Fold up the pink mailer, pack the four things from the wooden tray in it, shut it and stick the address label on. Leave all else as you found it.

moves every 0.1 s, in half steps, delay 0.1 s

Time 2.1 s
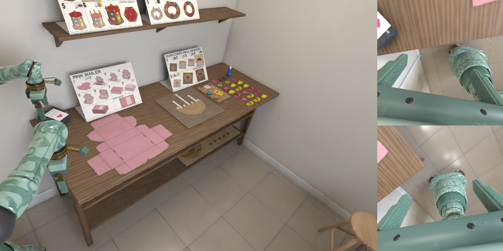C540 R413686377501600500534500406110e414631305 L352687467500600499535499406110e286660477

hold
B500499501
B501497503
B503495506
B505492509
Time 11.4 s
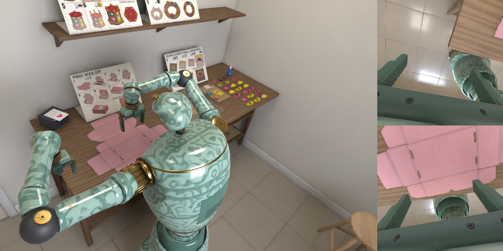C540 R451709485500600501569500572110e512649523 L396711392500600503570498571110e423663323

L484526515514510508500e510504490
L480528517519512511500e514504488
L475530521521516515500e515506486
L472530524522520521500e515508486
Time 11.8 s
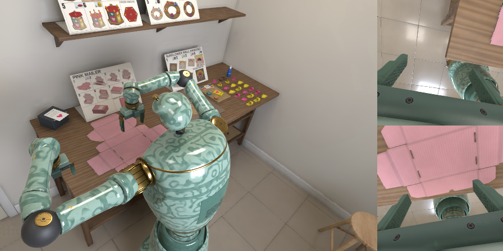C540 R451708485500600501569500572110e512649523 L392717395494599515576495565110e425664321

L468530526524524525500
L466528527525528530500
L466526530526532536500
L469520532528536540500e524518478
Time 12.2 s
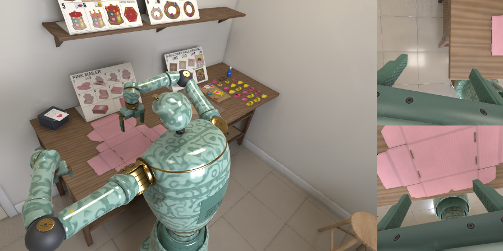C540 R451709485500600501569500572110e512649523 L385724401479592534587502549110e428666318

L475514534529540546500e525522479
L484506535527542552500e525524479
L494498535526544556500e527524480
L500490530523546564500e530526480
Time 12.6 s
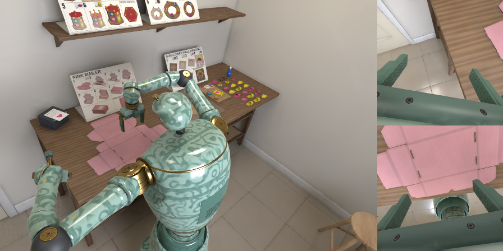C540 R451708485500600501569500572110e512649523 L380726409464572559593527523110e433671314

L507486520518546570500e533528479
L515484511512546575500e535528479
L520486500504542580500
L526492492499536576500
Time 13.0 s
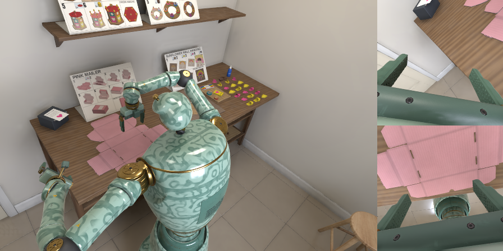C540 R451709485500600501569500572110e512649523 L382724413458543580570571499110e440677310

L530498490494532570500
L534502488492530566500
L537506490492528559500
L538510493492524551500
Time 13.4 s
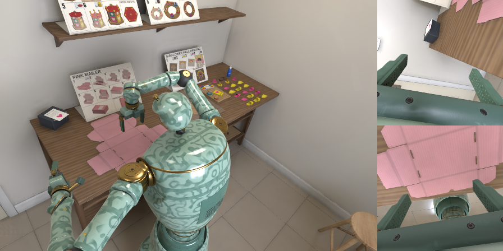C540 R451709485500600501569500572110e512649523 L388723410460525588523596483110e448683306

L538512495493522547500
L537510497495518538500
L531508498495516531500e518514496
L526508499495514524500e514514498
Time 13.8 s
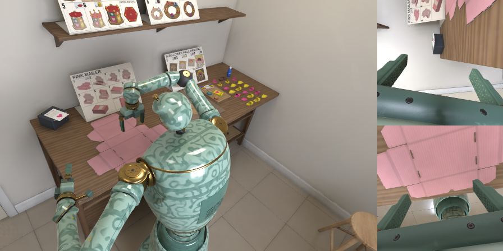C540 R451709485500600501569500572110e512649523 L396726409467517593488597478110e454687305

L518506499498510516500e507510500
L510504500500504507500
L504502501500502503500
hold
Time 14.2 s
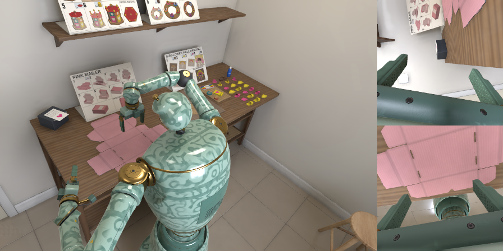C540 R451709485500600501569500572110e512649523 L400727409470515594476594477110e456689304

hold
hold
L502496504499502502500
L505490514499508509500
L510484527499518522500
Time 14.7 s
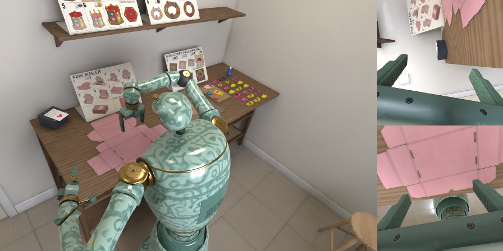C540 R451709485500600501569500572110e512649523 L400727410471515595475594477110e456689304

L518478540499530532500
L527474552499540542500
L535472560501548553500
L547470564502556561500
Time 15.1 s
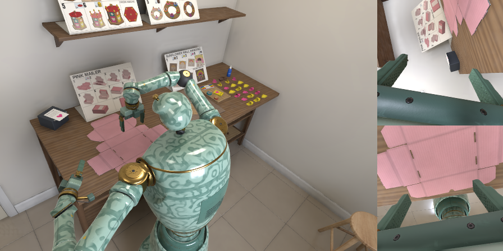C540 R451709485500600501569500572110e512649523 L403723418489511599451586485110e446689307

L557474564502564568500
L567482561503572574500
L570490556505578578500
L571500549507584582500
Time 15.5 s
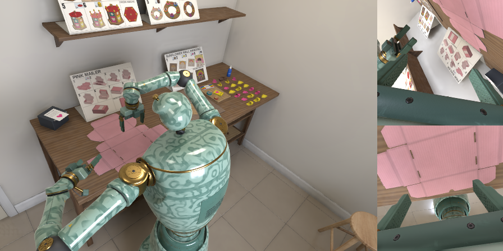C540 R451709485500600501569499572110e512649523 L416718432530514594416550519110e428687317

L563510539508588585500
L552518531508590585500e417472600
L536522526506590584500e427460610
L517522525504586582500
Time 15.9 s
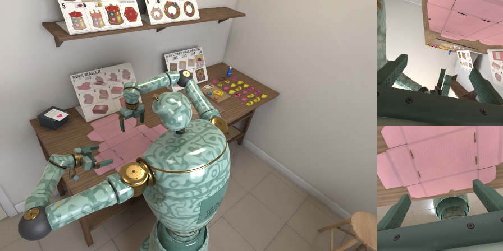C540 R451709485500600501569499572110e512649523 L429720441566541563433496574110e408683336

L500518527503582577500
L486510532500578574500e466454618
L479500539500572572500e479452613
L477490545499562566500e491454607
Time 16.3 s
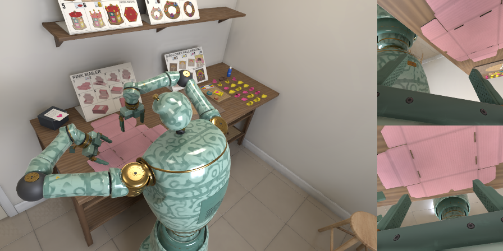C540 R451709485500600501569499572110e512649523 L429723447558578522500472596110e397673362

L479480546498554558500e500458599
L481478546498546550500e506464586
L483476544500538544500e511468573
L489472539500530537500e514472559
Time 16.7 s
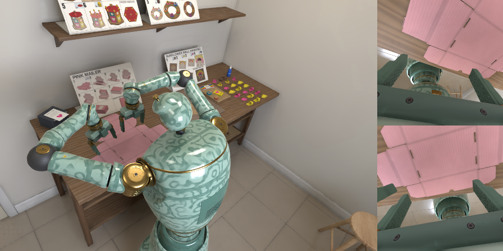C540 R451709485500600501569499572110e512649523 L424720456524597503550485585110e397664383

L496476529499522529500e513476547
L499484522500516520500e511484533
L499492514499510512500e506494519
L499494504
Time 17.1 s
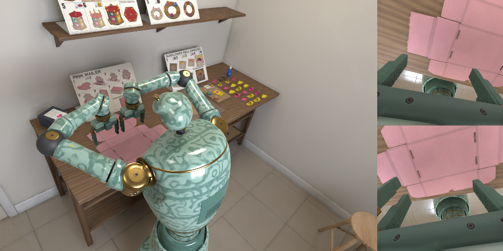C540 R451709485500600501569500572110e512649523 L423716464502600500567499574110e399659394

hold
hold
hold
R516520529 L491518496
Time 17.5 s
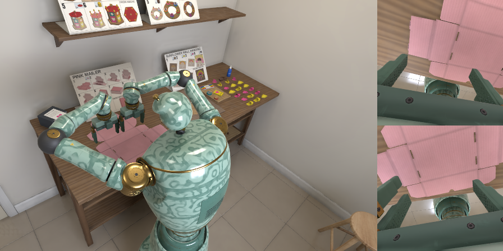C540 R451709485500600501569500572110e512649523 L422715464500600499568500573110e400659395

R534540559499500502497 L481536491503500500497
R540550574 L479544492
R542550575499498502495 L477544491501500498494
R542552575 L477544488
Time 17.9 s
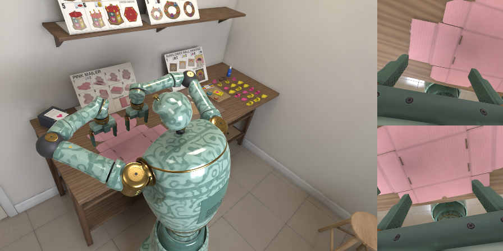C540 R456716495499600500570501572107e519653530 L419721463501600501568499573107e398663393

R543552576500500500497 L475544490503498500496
R542552575498500499500 L475542490
R542552575497500500496 L475544490502500501497
R542552575499500502500 L477544491
